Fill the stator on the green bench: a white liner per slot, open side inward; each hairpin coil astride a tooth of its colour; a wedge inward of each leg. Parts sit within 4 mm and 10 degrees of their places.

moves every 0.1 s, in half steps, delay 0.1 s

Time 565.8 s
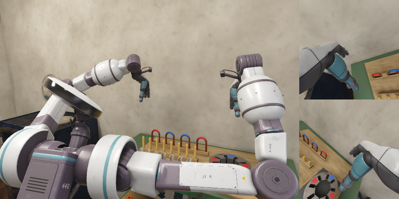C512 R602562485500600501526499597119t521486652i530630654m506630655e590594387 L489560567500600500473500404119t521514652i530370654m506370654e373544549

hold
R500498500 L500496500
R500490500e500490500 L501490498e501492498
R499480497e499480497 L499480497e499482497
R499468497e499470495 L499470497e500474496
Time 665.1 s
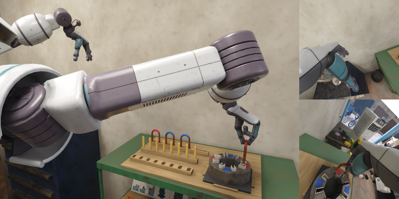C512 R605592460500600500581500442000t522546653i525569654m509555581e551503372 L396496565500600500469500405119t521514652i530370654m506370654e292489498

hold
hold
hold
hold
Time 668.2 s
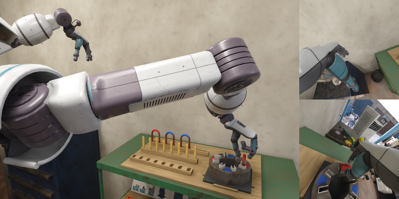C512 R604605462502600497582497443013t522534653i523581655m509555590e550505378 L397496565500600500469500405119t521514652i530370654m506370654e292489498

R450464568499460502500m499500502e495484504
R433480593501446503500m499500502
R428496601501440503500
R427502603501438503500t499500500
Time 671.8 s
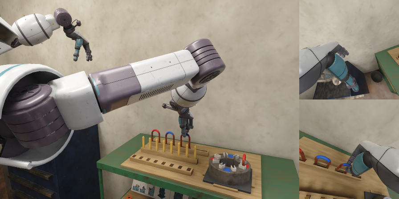C512 R551607535499600502562499579000t522546653i525571655m508554590e540502410 L397496565500600500469500405119t521514652i530370654m506370654e292489498

R504418493m501500496
R507420481498500499500t500505499m501500496
R513428466m500500496
R524440444e522488427
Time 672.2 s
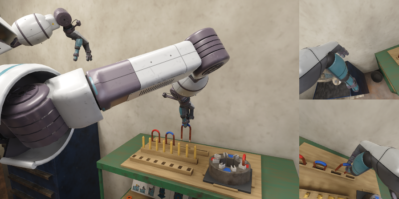C512 R553591531500600501562499579000t521546653i525571655m509554585e542495402 L396496565500600500469500405119t521514652i530370654m506370654e292489498

R532450426m500500497
R539468407
R542478397m500501498
R544490391
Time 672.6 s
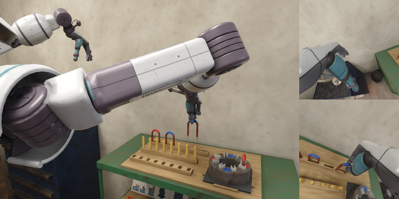C512 R562583509500600502562499579000t521546653i525571655m509555581e548497379 L397496565500600500469500405119t521514652i530370654m506370654e292489498

R546498388
R547500386
R548500384497500501500
R548500384
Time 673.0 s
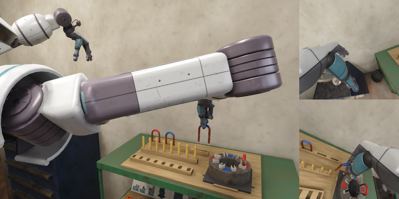C512 R570583488499600502562499579000t521546653i525571655m509555581e552510352 L396496565500600500469500405119t521514652i530370654m506370654e292489498

R550500385497500498500
R547504390
R540506401e478620415
R534512420
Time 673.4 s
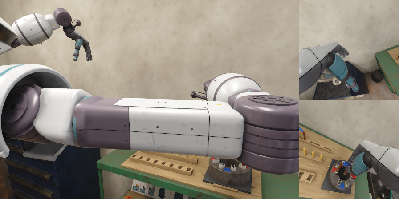C512 R580583464500600501561499579000t521546653i525571655m509555581e549538329 L397496565500600500469500405119t521514652i530370654m506370654e292489498

R527516439t502505499
R517520464
R510520480
R505514491
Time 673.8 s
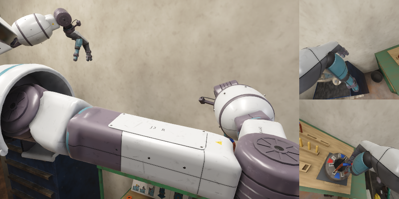C512 R584587455500600501561499579000t522546653i525571655m509555581e546548322 L396496565500600500469500405119t521514652i530370654m506370654e292489498

R501510498
hold
hold
hold
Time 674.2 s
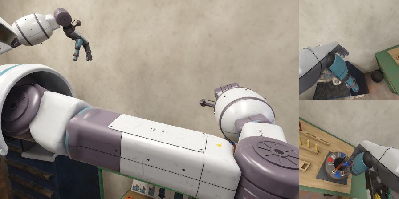C512 R584589455500600500561500579000t522546653i525571655m509555581e546548322 L396496565500600500469500405119t521514652i530370654m506370654e292489498

hold
hold
hold
hold
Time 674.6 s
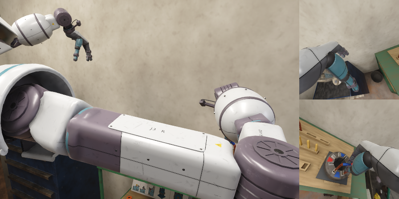C512 R584589455500600500561500579000t522546653i525571655m509555581e546548322 L397496565500600500469500405119t521514652i530370654m506370654e292489498

R500502500500498500500
R500506500500494500500
R500510500500494500500
R499510502500496500500
